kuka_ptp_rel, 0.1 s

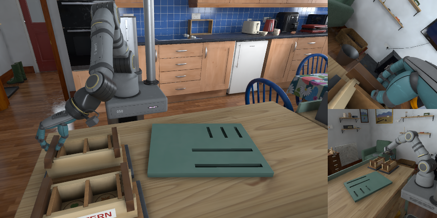R joints 20 34 10 94 -68 63 119, 501 -244 106, 1 -25 -97, -4 -97 25, 11, tips 13 28 104, 18 51 105, 4 53 105. Torso joints 523. Base. Camera 1011 -69 444, -86 24 -45, 27 96 0

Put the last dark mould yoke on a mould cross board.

PTP_REL {A1 1.49, A2 0.05, A3 0.64, A4 -0.84, A5 2.44, A6 -0.81, A7 -2.54}
GRIP(0.0)
